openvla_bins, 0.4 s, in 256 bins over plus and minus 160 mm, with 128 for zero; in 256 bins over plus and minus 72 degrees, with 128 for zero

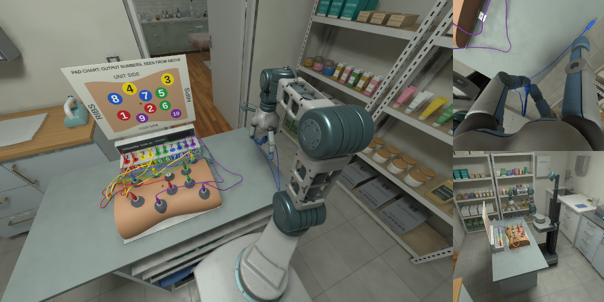R 152 -45 715, 1 70 71, 97 -18 17, 5, tips 0 -11 156, 108 0 151, 0 13 157, -97 0 156. Base. Camera 1565, 0 -70 -71

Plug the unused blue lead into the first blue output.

88 121 132 128 86 85 0 128 128 128 128 128 128 128 128 128 128 128 128 128 128 128
